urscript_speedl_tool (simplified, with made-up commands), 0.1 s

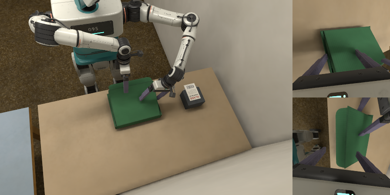R -33 927 504, 2 99 -15, 16 -15 -97, 128. L 123 1004 439, -41 91 -12, -87 -42 -27, 118. Base. Camera 1959, 9 91 40, 100 -10 0

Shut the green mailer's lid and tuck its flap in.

right: speedl(in_tool([0.035, -0.003, 0.030, -0.18, 0.11, -0.39]), a=5)
right: rq_move(1)
left: speedl(in_tool([0.000, 0.000, 0.000, 0.00, 0.00, 0.00]), a=5)
left: rq_move(20)
set_base([0.000, 0.000, 0.00])
